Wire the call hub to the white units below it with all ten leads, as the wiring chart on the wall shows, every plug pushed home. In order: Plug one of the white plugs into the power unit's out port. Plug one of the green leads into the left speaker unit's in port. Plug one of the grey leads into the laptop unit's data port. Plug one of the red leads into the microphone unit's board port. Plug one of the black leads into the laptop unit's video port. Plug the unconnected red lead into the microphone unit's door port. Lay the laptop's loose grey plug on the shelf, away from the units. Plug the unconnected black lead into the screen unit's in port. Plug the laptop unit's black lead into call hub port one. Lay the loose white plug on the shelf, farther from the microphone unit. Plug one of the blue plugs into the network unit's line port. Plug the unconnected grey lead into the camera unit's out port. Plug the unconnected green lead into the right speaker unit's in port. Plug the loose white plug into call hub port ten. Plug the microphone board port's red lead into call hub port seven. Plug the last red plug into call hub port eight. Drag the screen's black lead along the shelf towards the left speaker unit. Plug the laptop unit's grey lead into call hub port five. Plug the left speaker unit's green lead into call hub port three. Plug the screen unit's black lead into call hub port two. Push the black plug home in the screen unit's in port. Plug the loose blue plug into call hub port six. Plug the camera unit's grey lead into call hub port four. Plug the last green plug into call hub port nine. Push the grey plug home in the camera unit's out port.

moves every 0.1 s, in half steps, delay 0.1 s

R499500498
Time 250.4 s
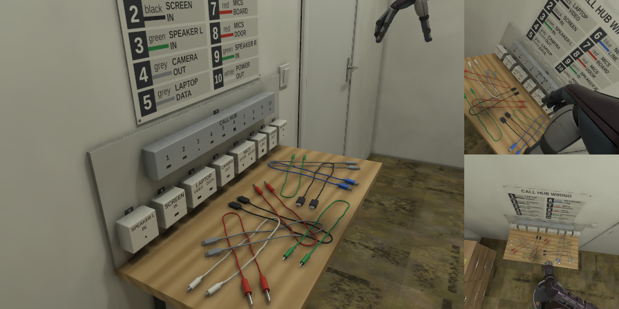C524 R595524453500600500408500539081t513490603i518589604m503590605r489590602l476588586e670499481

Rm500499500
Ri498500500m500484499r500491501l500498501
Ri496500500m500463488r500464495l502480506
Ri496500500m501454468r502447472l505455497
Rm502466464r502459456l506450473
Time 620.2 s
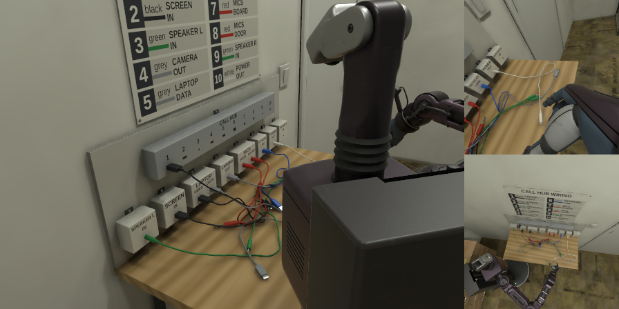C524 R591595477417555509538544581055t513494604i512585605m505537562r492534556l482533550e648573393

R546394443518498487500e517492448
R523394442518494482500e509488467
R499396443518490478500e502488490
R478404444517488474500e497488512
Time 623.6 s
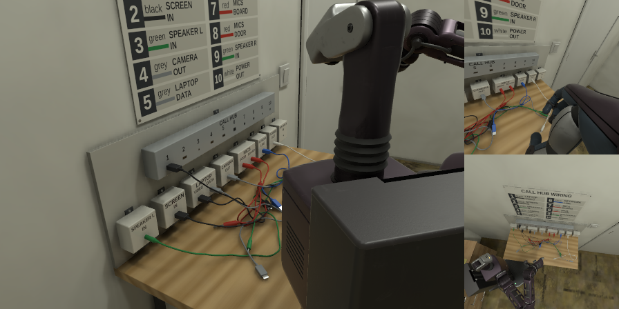C524 R568557447458591502505500600020t514516590i514561591m505537562r492534556l482533550e641544393

hold
Rt500502500
Rt500502499i500497499
Rt501503500i499500500 B501500503
Rt501505499i501495498m500500499r500500499 B504499513
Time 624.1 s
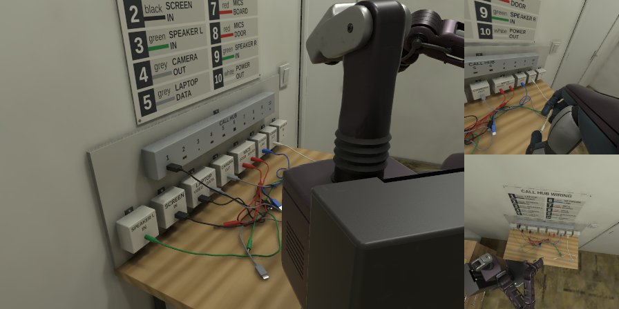C524 R568557447457590502505500600015t514519590i514557591m505537562r492534556l482533550e641544393

Rt500501500i500501500m500499500r500499500 B508498528
Rr499500500 B513497543
Rr500500501 B517496556
Rr500501500 B519496565
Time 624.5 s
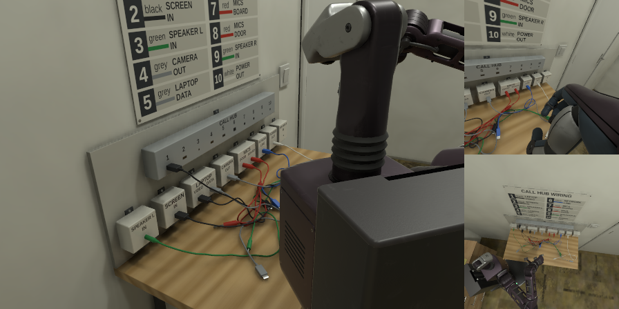C524 R562557450457590500500500600012t514522590i515556591m505536562r492533555l482533550e637544403

R496500502m500501500 B521495573
B523495578
B523495578
B522496575
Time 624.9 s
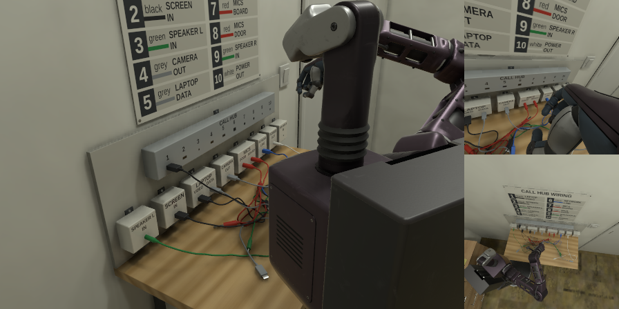C524 R537557462458590491479500598014t514521590i514557591m505537562r492534556l482533550e622544430

B521496569
B518496561
B515496550
B510497535
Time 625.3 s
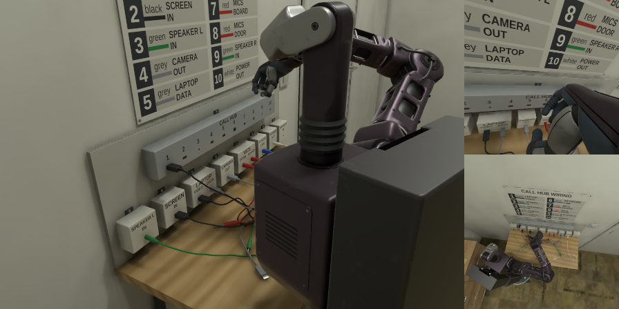C524 R512557468461591483460500591014t514521590i514557591m505537562r492534556l482533550e602544453

B506499521
hold
hold
hold
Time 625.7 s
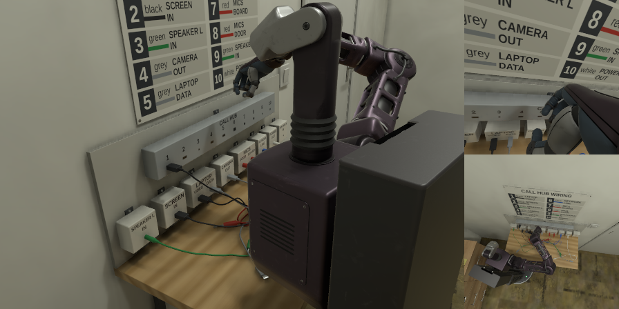C524 R503557469463591480453500588014t514521590i514557591m505537562r492534556l482533550e594544460

hold
hold
hold
hold
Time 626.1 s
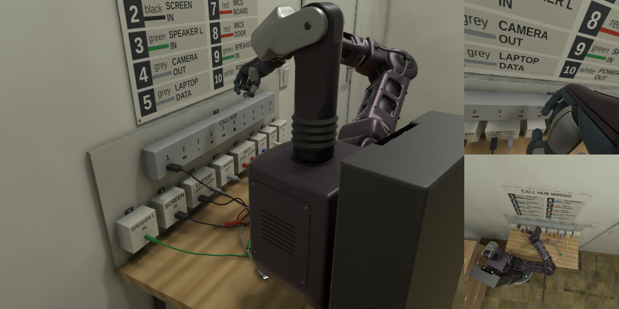C524 R504557469462590480453500588014t514521590i514557591m505537562r492534556l482533550e594544460

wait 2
R498502501498502501500
R496506502494502501500
R497512504490504502500
R496516506488506503500e500520509
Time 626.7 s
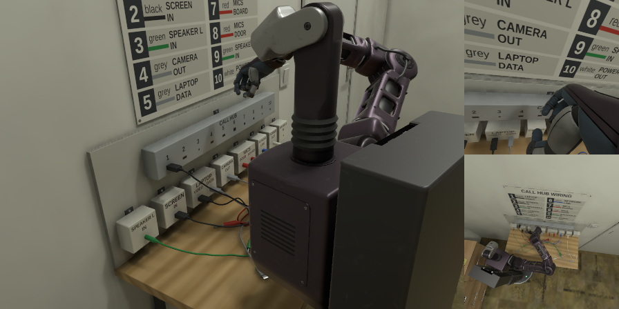C524 R504557469462590479454501589014t514521590i514557591m505537562r492534556l482533550e594544460

R495520509486508504500e499524512
R496524511482510504500e502528513
R497528512480512505500e503530512
R498532514476514505500e503534512
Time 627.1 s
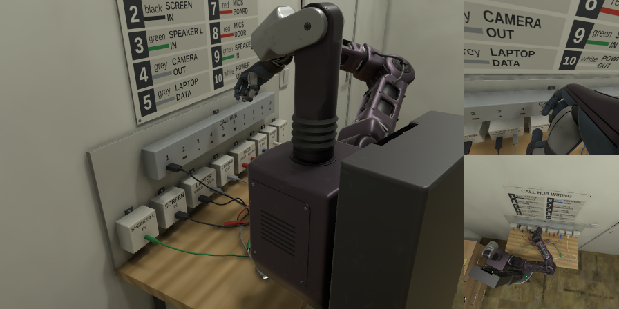C524 R503561471458586472459509591014t514521590i514557591m505537562r492534556l482533550e594548462

R500536518474516506500e507538510
R503542521471520505500e509542509
R506546522469524506500e510542506
R510550522469526504500e512542503
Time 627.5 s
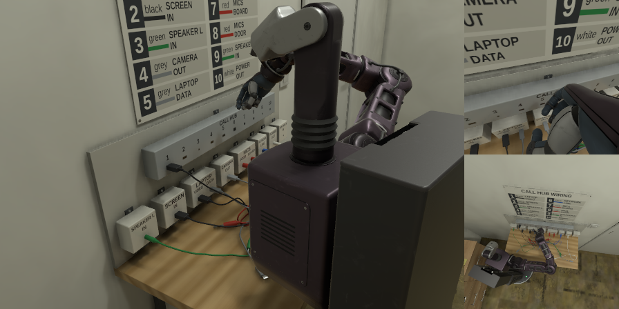C524 R503568474451579462468525592014t514521590i514557591m505537562r492534556l482533550e594555464

R515554526466530503500e517542499
R520560528463532502500e518542496
R527564529463536502500e523542491
R533566528464540499500e528544489
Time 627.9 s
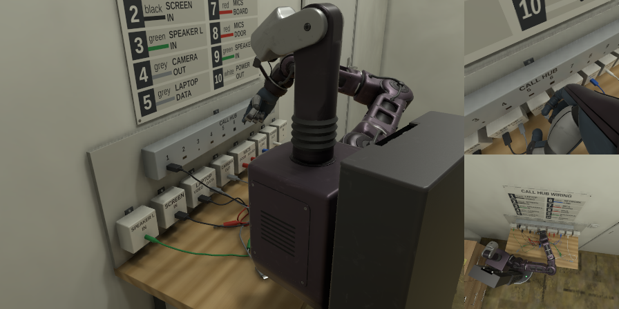C524 R505578479442569456483543589014t514521590i514557591m505537562r492534556l482533550e597564464

R541568529465544497500e530538484
R547570529464544495500e533530480
R556572529466548494500
R566574526467550491500
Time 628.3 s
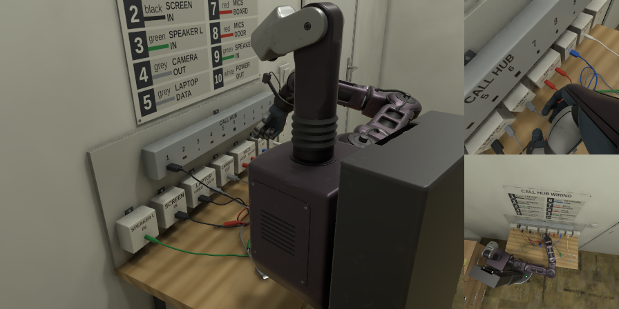C524 R513593486429556459510567574014t514521590i514557591m505537562r492534556l482533550e603571461

R574572525468552489500
R579568522471554485500
R585562520474556482500
R592558516476556478500
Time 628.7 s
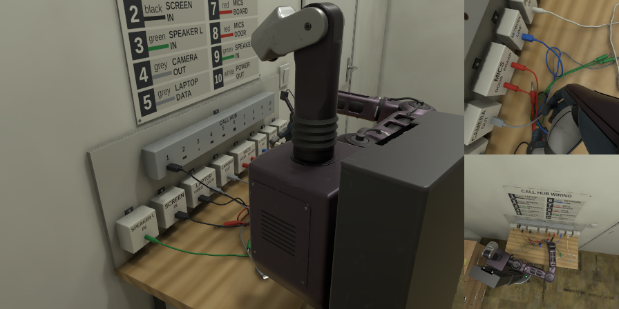C524 R528607492420554474538579548014t514521590i514557591m505537562r492534556l482533550e610575455

R595550513479554475500
R596542512483554473500
R596532510486554471500
R595524508490552469500
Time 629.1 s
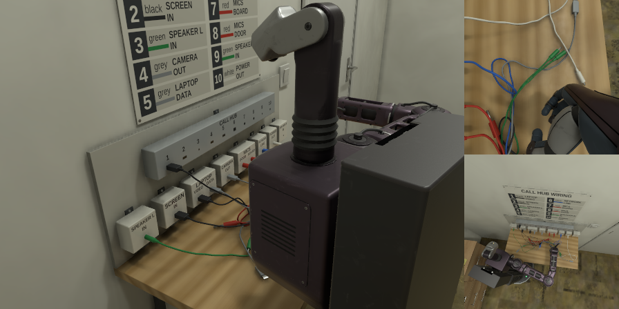C524 R547618496423564496563576516014t514521590i514557591m505537562r492534556l482533550e616576448

R589514506493548468500e490362485
R581504508497544466500e477354493
R580498511498544459500e462358505
R578490514500546453500e450374515
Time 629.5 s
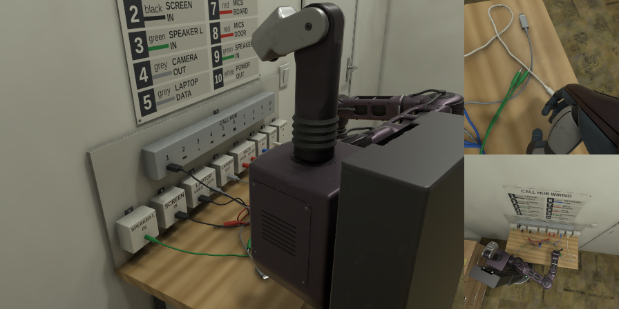C524 R564622497436576514576565491014t514521590i514557591m505537562r492534556l482533550e618563443

R565486516503542454500e443400520
R544486514505532460500e446428521
R531488514506524466500e448450525
R520488515507520468500e443456529
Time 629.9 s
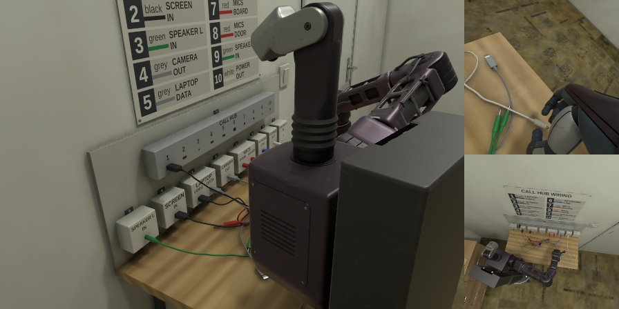C524 R579620501467590529585542469014t514521590i514557591m505537562r492534556l482533550e608543446

R508490516508518470500e439464531
R498494514509514472500e437472535
R489500514509510473500e435480535
R485504514509506476500e435486535
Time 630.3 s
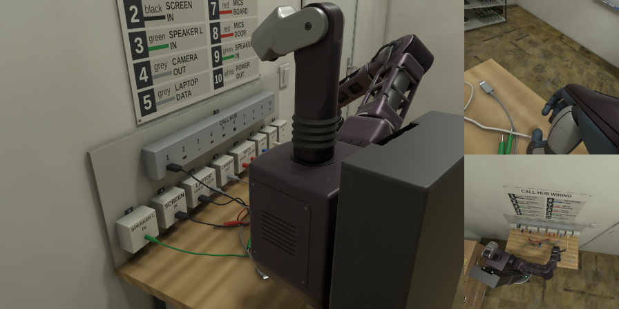C524 R582619504491593536588525459014t514521590i514557591m505537562r492534556l482533550e596535453

R479508512508504479500e435494535
R474514510507504481500e439502534
R471518505505502482500e440508533
R470522503504500485500e446512530
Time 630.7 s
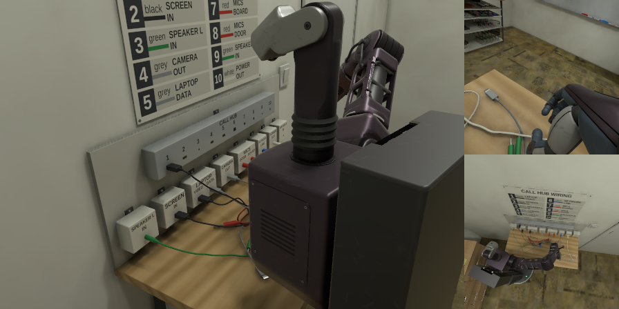C524 R579620507507591541589513457014t514521590i514557591m505537562r492534556l482533550e582533460

R471522500505500487500e448514527
R471524500504498489500e454516524
R474524497503498492500e457516521
R476524496501498493500e464516517
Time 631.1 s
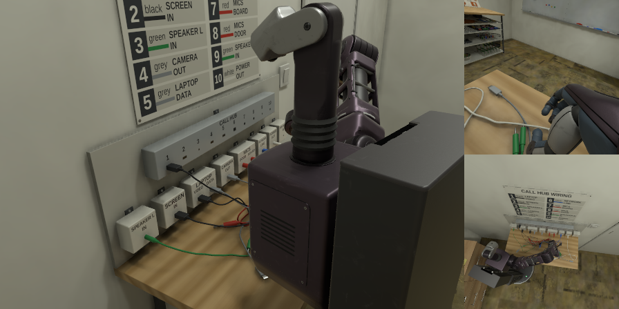C524 R574624508516589543590505457014t514521590i514557591m505537562r492534556l482533550e571536466

R480522494
R482520495500498496500
R486516493
R490512494501498497500
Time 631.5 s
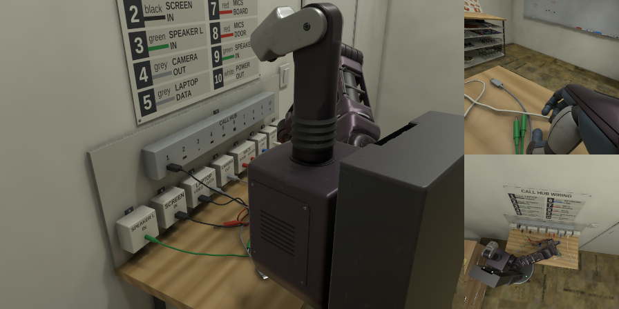C524 R569630508519588544591501458014t514521590i514557591m505537562r492534556l482533550e565539469

R494506496
R496502497
hold
hold
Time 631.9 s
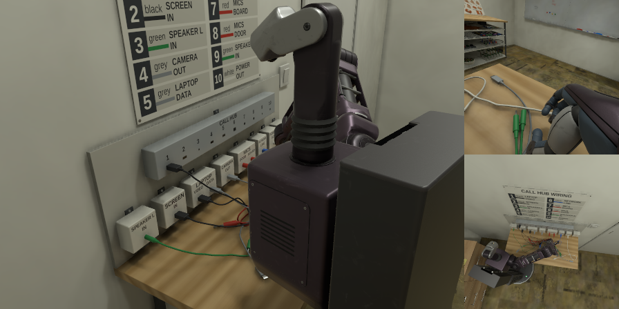C524 R568632507520587545591500459014t514521590i514557591m505537562r492534556l482533550e562540470

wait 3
R501498497
hold
hold
R500498500500502500500t500499500i500502500
R503498505501508502500t499488502i498513502
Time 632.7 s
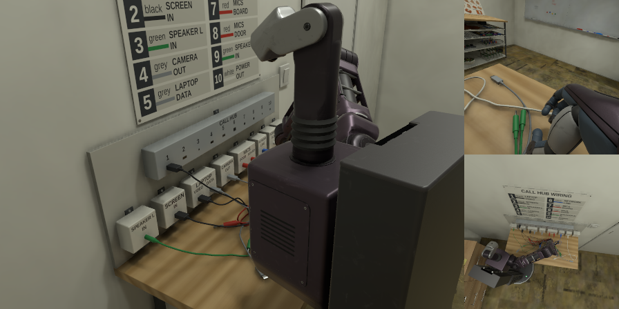C524 R568632507520587545591500459014t514521590i514557591m505537562r492534556l482533550e563540470

R506498513502514504500t499483509i498521512
R509498518502518504500t499481513i499521514
R509500520502518504500t500483511
R509500518502518504500t501490505i501505501
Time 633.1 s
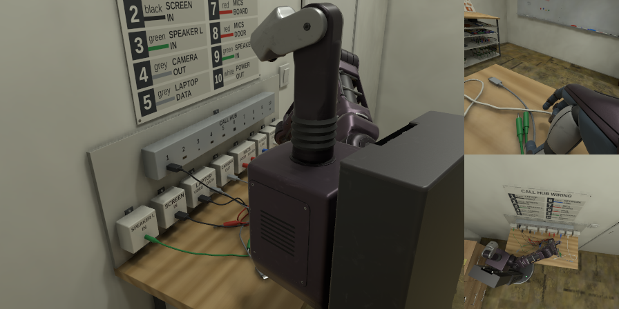C524 R569631510522587543587502451041t513505600i512580604m505537562r492534556l482533550e564542470

R509498518502518504500t500496501
R509498518503518505500t499498500
R509498518501518506500
R509498518500518504500
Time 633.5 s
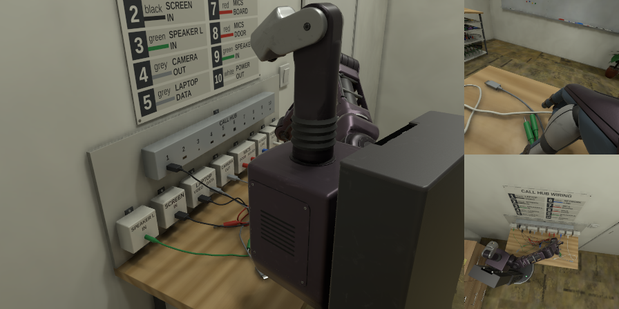C524 R571632514525588541580505441053t513494605i513581606m505537562r492534556l482533550e565545472

R509498520502518504500e492512506
R509500518502518504500e487512506
R509498518503518505500e490512507
R509498518503518505500
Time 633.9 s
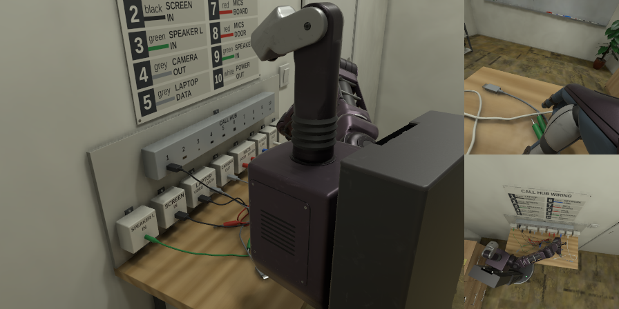C524 R573632518527588538572508431053t513493604i513581606m505537562r492534556l482533550e564547473

R509498520502518504500
R509498520502518504500
R509500518502516504500e490520507
R504510509502510504500e482518509
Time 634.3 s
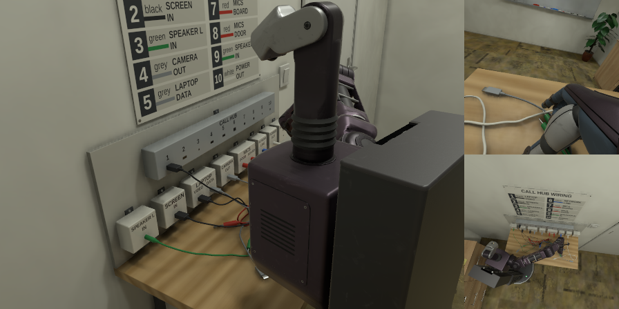C524 R575632522529589535562511422053t513493604i513581606m505537562r492534556l482533550e563551474

R501522502
R499528498
R495528498
R485518492
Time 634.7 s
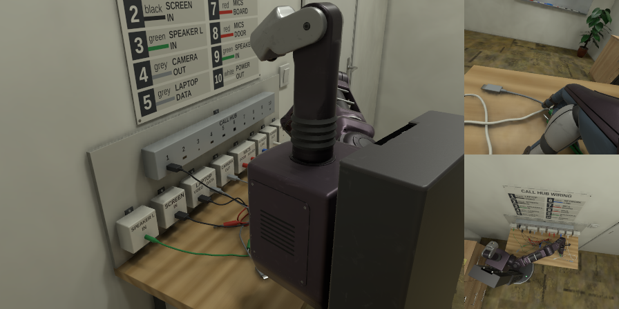C524 R576635524529589534558512419054t513493604i513581606m505537562r492534556l482533550e560555476

R476506487
R470500483i499504499
R472500482i499505498
R476500478
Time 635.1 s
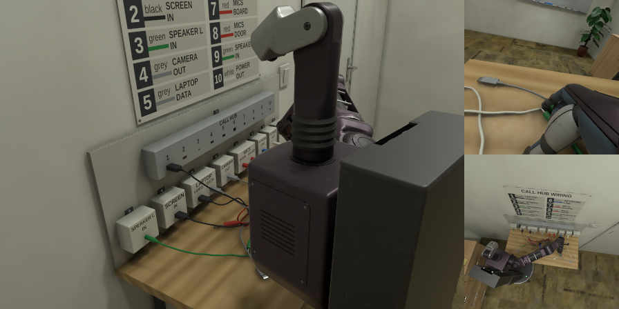C524 R573638522529589535558512420054t513493604i514582606m505537562r492534556l482533550e558555476

R485500474i498504499
R492500469
R496500469
R499498479
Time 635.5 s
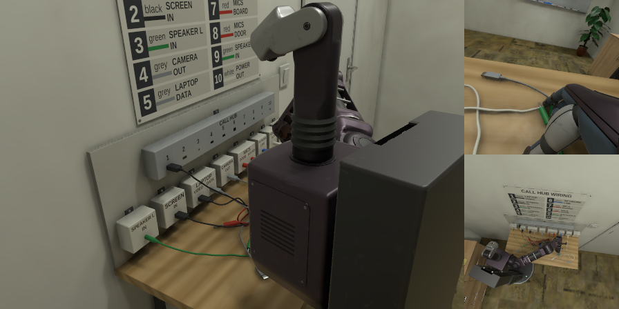C524 R568638517529589535558512420056t513493604i513586605m505537562r492534556l482533550e557552475

hold
Ri499501500
hold
Ri500499500
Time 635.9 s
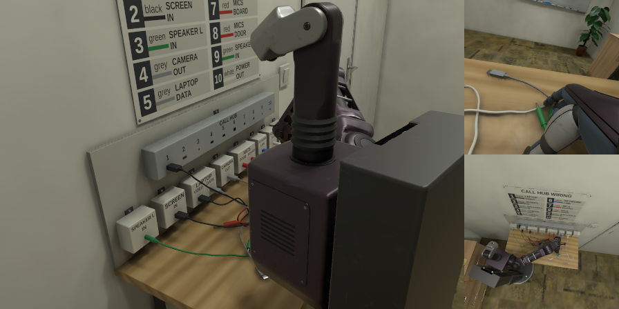C524 R568638515529589535558512420056t513493604i512587604m505537562r492534556l482533550e557551475

hold
R499494498t500506499i500493498
R499484498t500510495i500489491
R499476498499500498500t500512488i500489489
